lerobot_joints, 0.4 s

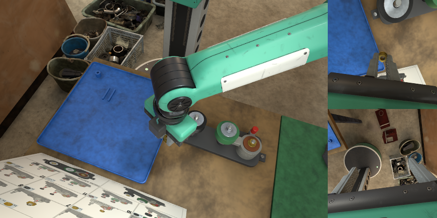R joints 117 76 -84 123 -66 113 -128, 398 -380 1161, 0 0 -100, 0 -100 0, 110. L joints 114 41 -124 101 -75 70 31, 595 236 954, 0 0 -100, 36 93 0, 16. Torso joints 605. Camera 822 317 1472, -48 -20 -85, -44 89 4
{"right_j1.pos": 116.9, "right_j2.pos": 76.3, "right_j3.pos": -83.9, "right_j4.pos": 122.7, "right_j5.pos": -65.6, "right_j6.pos": 112.8, "right_j7.pos": -128.2, "right_grip.pos": 100, "left_j1.pos": 114.4, "left_j2.pos": 41.1, "left_j3.pos": -124.1, "left_j4.pos": 101.0, "left_j5.pos": -74.6, "left_j6.pos": 69.8, "left_j7.pos": 30.7, "left_grip.pos": 15, "t1.pos": 605.5}

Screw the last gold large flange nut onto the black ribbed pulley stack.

{"right_j1.pos": 117.0, "right_j2.pos": 76.2, "right_j3.pos": -83.9, "right_j4.pos": 122.6, "right_j5.pos": -65.6, "right_j6.pos": 112.9, "right_j7.pos": -128.2, "right_grip.pos": 100, "left_j1.pos": 117.0, "left_j2.pos": 44.6, "left_j3.pos": -124.0, "left_j4.pos": 105.8, "left_j5.pos": -75.1, "left_j6.pos": 71.8, "left_j7.pos": 68.6, "left_grip.pos": 0, "t1.pos": 604.4}
